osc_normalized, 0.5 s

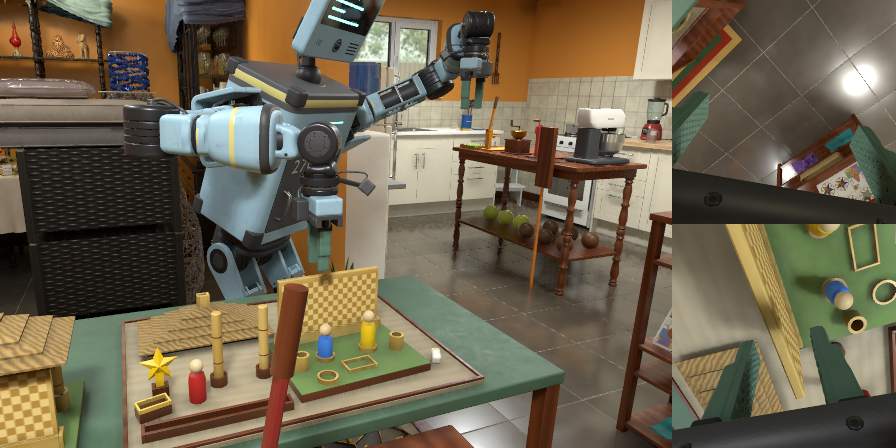R 434 -466 181, 0 -1 -100, 79 -62 0, 40. L 468 252 447, 0 0 -100, 0 100 0, 110. Base. Camera 907 -1187 467, -50 83 -25, 85 52 2

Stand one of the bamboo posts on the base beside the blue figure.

[-0.220, -0.631, -0.040, 0.006, -0.004, -0.491, 0.26, 0.000, 0.000, 0.000, 0.000, 0.000, 0.000, -1.00, 0.000, 0.000, 0.000]
